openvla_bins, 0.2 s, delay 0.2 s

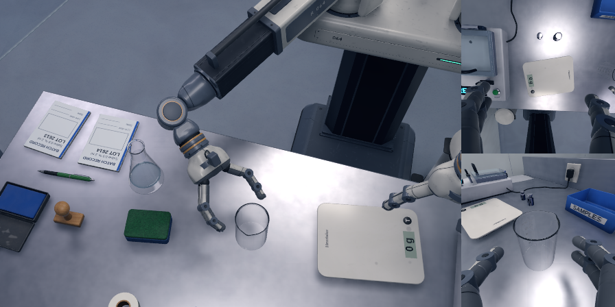R 17 117 1032, 57 82 2, -77 55 -33, 95, tips 0 -57 146, 12 55 147, -12 55 147. L 330 99 782, 1 52 85, -96 -24 16, 126, tips 0 75 145, 12 -74 147, -12 -74 147. Camera 1017, -1 -52 -85

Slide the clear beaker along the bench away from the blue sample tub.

134 137 130 128 128 128 170 128 130 128 128 126 128 128 126 128 128 128 128 128 128 128 255 128 128 128 128 128 128 128 128 128
